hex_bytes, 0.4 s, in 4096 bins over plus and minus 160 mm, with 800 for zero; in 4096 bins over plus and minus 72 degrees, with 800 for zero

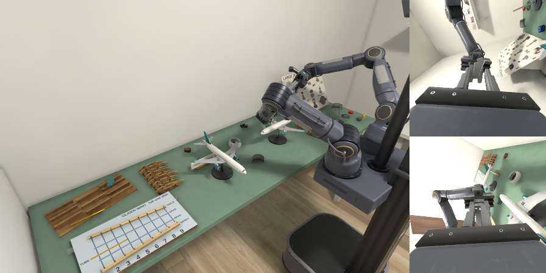R 455 545 1343, -71 26 -66, -11 88 47, 12. L 454 564 1315, 72 -25 65, -10 89 44, 32. Base. Camera 848, -1 53 85, 100 1 0

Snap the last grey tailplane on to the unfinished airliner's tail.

73782E78B755762604EB387E95C71F71B84760785C800800800
